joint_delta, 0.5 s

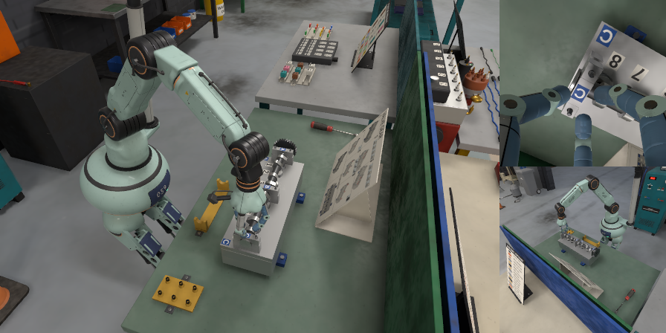R joints 21 27 86 -3 57 -106, 497 -221 200, -1 -11 -99, 5 99 -11, 28, tips 0 -23 147, 19 11 146, -18 11 146. Torso joints 266. Base. Camera 714 -770 945, -26 70 -66, 94 33 -2

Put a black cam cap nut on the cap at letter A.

R578471549541485392488t500507498i493496498m507495498
